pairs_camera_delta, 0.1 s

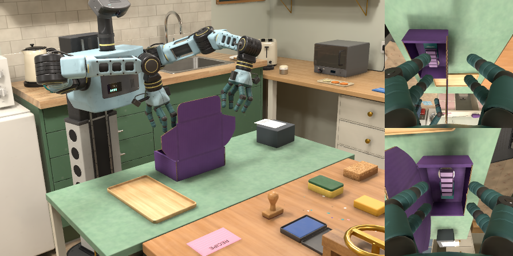R -101 -13 1537, 19 89 40, -59 -22 78, 56, tips 19 -37 131, 19 36 131, -19 36 131, -19 -36 131. L 151 -78 1603, -24 97 10, 59 23 -77, 50, tips 19 33 131, 19 -33 131, -19 -33 131, -19 33 131. Base. Camera 653, -4 -95 -31

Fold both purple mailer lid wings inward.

R: position x=-13 y=-11 z=-59 rotation rx=+4.2 ry=+1.1 rz=-4.7 grip=+1 thumb thumb_x=+0 thumb_y=+0 thumb_z=+0 index index_x=+0 index_y=+0 index_z=+0 middle middle_x=+0 middle_y=+0 middle_z=+0 ring ring_x=+0 ring_y=-1 ring_z=+0 | L: position x=+0 y=+0 z=+0 grip=+1 thumb thumb_x=+0 thumb_y=+0 thumb_z=+0 index index_x=+0 index_y=+1 index_z=+0 middle middle_x=+0 middle_y=+1 middle_z=+0 ring ring_x=+0 ring_y=+0 ring_z=+0 | base forward=+0 left=+0 turn_left=+0.0
